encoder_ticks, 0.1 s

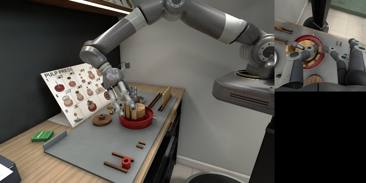R joints -36 58 16 67 -44 118 -118, 407 387 146, -53 -37 -76, -61 79 4, 13, tips 0 -20 175, 30 98 175, 0 16 178, -30 97 175. Torso joints 798. Base. Camera -89 778 429, 71 -61 -35, -65 -76 -2
1637,2705,2225,2810,1552,3390,710,13,0,-20,175,30,98,175,0,16,178,-30,97,175,798,0,0,2048

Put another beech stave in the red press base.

1637,2660,2226,2809,1518,3460,667,19,0,-22,175,30,118,162,0,20,178,-30,114,165,798,0,0,2048
